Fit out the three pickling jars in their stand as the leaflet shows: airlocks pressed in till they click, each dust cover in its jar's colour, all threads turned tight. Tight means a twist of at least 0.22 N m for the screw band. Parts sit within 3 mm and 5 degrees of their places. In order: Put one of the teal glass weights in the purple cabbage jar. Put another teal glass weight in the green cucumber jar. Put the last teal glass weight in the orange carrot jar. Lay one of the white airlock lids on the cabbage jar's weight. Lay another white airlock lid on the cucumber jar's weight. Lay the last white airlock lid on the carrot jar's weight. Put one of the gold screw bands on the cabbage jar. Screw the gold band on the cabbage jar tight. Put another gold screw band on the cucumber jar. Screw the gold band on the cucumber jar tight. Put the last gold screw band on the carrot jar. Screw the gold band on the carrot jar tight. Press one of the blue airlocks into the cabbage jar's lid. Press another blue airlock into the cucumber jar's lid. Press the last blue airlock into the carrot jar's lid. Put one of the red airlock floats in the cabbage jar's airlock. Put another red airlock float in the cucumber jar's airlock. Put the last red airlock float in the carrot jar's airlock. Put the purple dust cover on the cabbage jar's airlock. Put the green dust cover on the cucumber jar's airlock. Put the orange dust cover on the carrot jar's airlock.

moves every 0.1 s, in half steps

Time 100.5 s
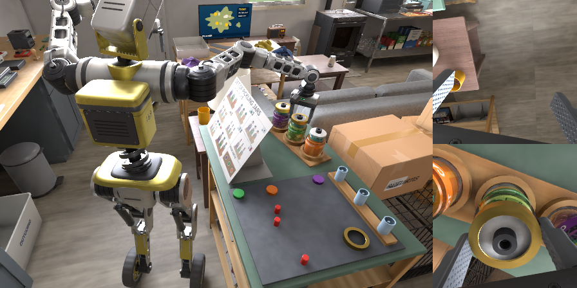C538 R597656494500600500420500560073e527583496 L425596545500600500401500511110e365548506

R500504502500602500500
R500504502500584500500
R500504502500564500500
R500504502500536500500
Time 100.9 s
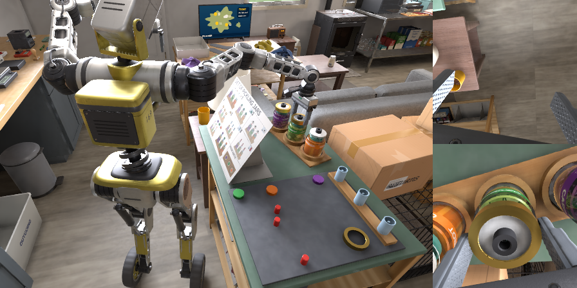C538 R597657494500600500463500593073e527584496 L425596545500600500401500511110e365548506

R500504502500514500500
hold
hold
R500502502500500500513
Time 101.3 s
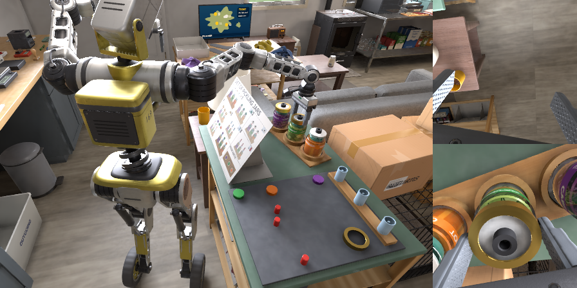C538 R597657494500600500466500594073e527584496 L425596545500600500401500511110e365548506

R500500502
R500490500
R500478500
R500478500
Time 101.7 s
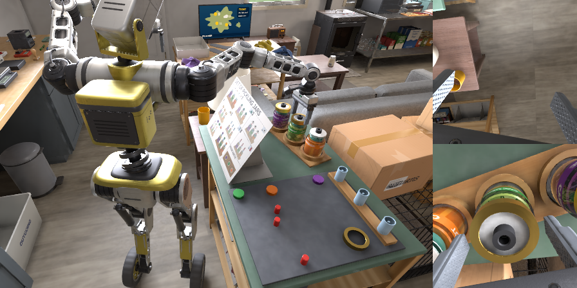C538 R597654495500600500466500594086e527583496 L426596545500600500401500511110e365548506

R500484500500496500468
R500492500500474500500
R500496500500446500500
R500500500500418500500
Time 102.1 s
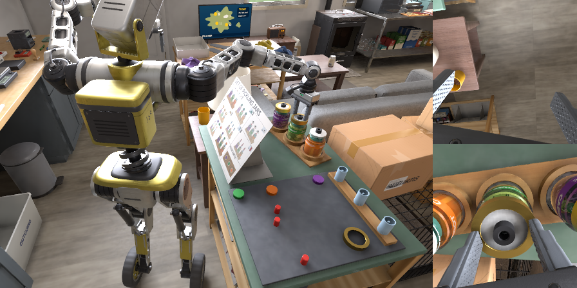C538 R597652495500600500448500585054e526582496 L426596545500600500401500511110e365548506

R500500500500402500500
R500500500500394500500
R500500500500392500500
R500500498500392500500e504486497
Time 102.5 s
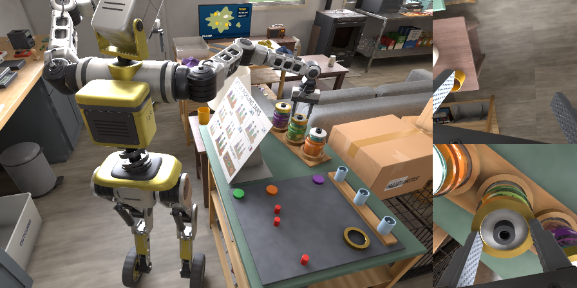C538 R597652495500600500404500526054e527580496 L426596545500600500401500511110e365548506

R500500500500392500500
R500500500500392500500
R498500500500390500500
R498500500500390500500
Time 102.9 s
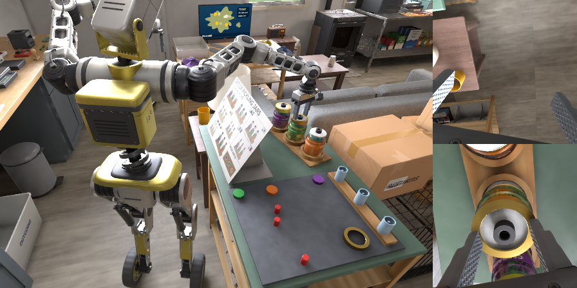C538 R597652494500600500420500440054e527578495 L426597545500600500401500511110e365548506

R500500498500392500500
R502500500500392500500
R500500500500392500500
R500500500500392498500
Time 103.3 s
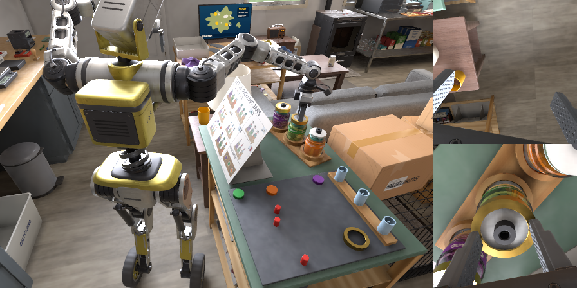C538 R597652494500600500487500401054e528576495 L426597545500600500401500511110e365548506

R500500500500400500500
R500504500500436500500
R502512500500476500500
R500520500
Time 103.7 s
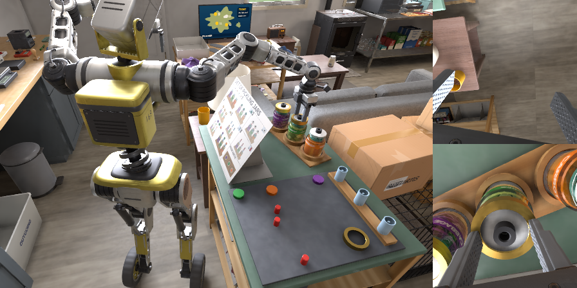C538 R597653494500600500525500403054e529575494 L425596545500600500401500511110e365548506

R500528500500504500500
R500532500500524500500
R500532500500550502500
R500532500500576502500
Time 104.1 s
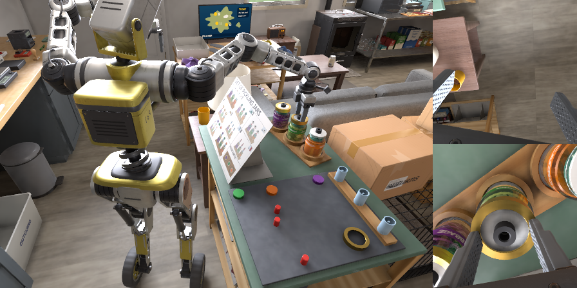C538 R597653494501600500502500400054e529576495 L425597545500600500401500511110e365548507

R500532500500592502500
R500532500500602502500
R500532500500604502500
R500532500500604502500
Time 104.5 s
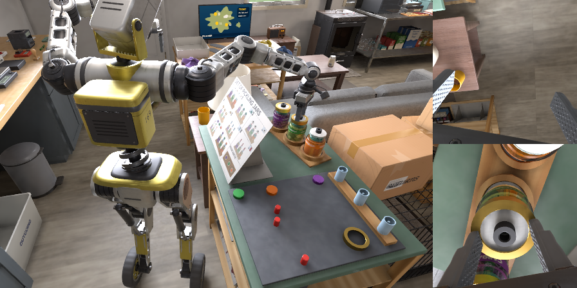C538 R597653494500600500435500424054e528578495 L425597545500600500401500511110e365548507

R500532500500604502500
R500532500500604500500
R500532500500604500500
R502532500502604500500
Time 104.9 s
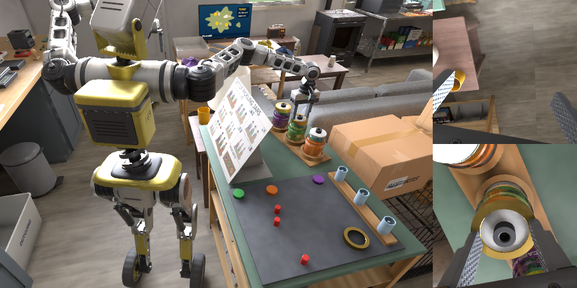C538 R597653495500600500402500479054e528580495 L425596545500600500401500511110e365548506

R500532498502602500500
R500532498500592500500
R500532498498582500500
R500532498498570500500
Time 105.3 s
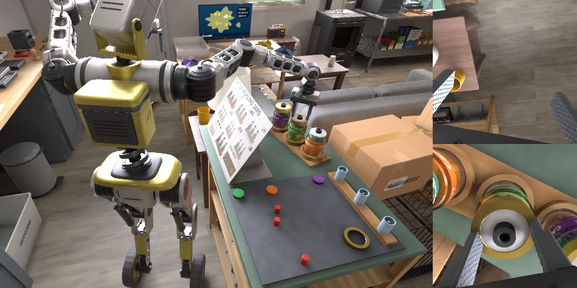C538 R597654495500600500410500544054e527582496 L425596545500600500401500511110e365548506

R500532498500560500500
R500532500500554500500
R500532502500550500500
R502532502500534500500
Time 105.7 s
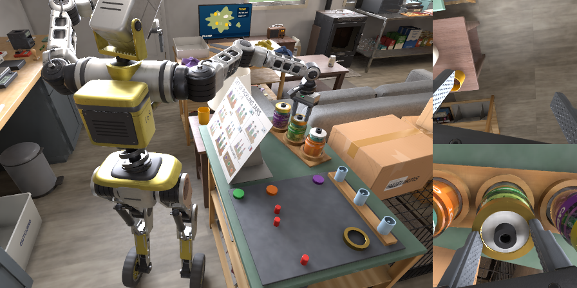C538 R597654494500600500434500575054e527582496 L425596545500600500401500511110e365548506

hold
hold
R502518500
R500504500
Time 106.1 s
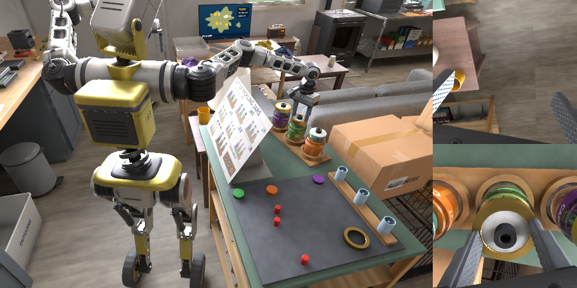C538 R597654494500600500436500577054e527582496 L425597545500600500401500511110e365548506

R500486500
R502466498e500476500
R503456483500498500500e504470497
R502462461498488500500e503468495
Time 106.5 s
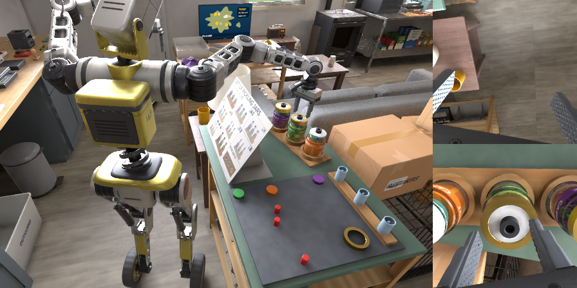C538 R597647492500600500435500576054e526578496 L425596545500600500401500511110e365548506

R506474429498468500500e513476491
R510482400496446503507e525478483
R513492383496434503500e536484476
R514502379496430503507e541488471
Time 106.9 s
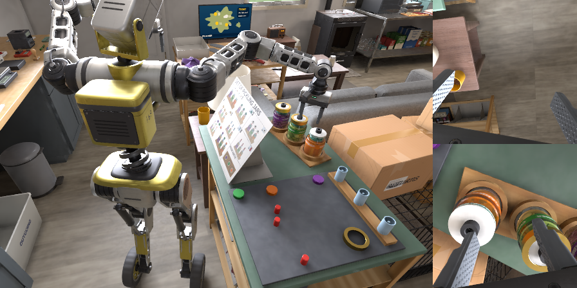C538 R599644470499600498411500545068e531573492 L426596545500600500401500511110e365548506

R516510378496430501500
R517514376494428501508
R515518376494428501500
R516520378494428499507
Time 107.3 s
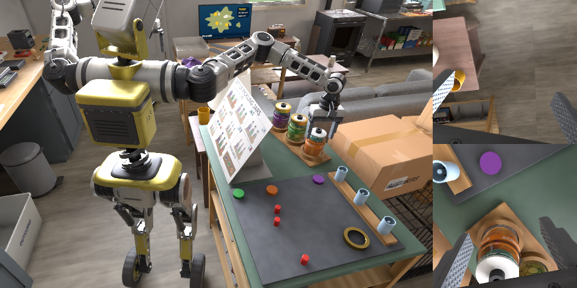C538 R602647444500600495400500494083e541572484 L426596545500600500401500511110e365548506

R518524380496428499500
R519526382496428499506
R521528381495428497500
R521530381495428497500
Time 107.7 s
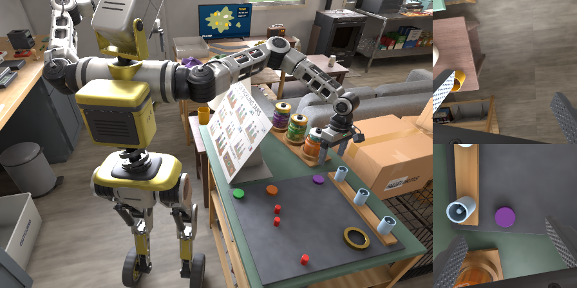C538 R606652422504600493413500450089e553573471 L426596545500600500401500511110e365548506

R519534382495430497500
R519536384497430495500
R519536386497428495500
R520538388497428495500
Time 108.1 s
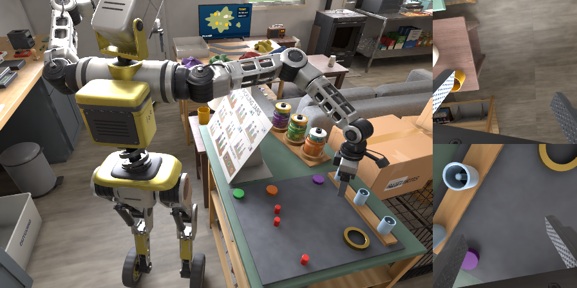C538 R610660393511599495456500410089e562576451 L426596545500600500401500511110e365548506

R520540388497428496500
R520542390499430496500
R519544396499434494500
R516542409499442494500
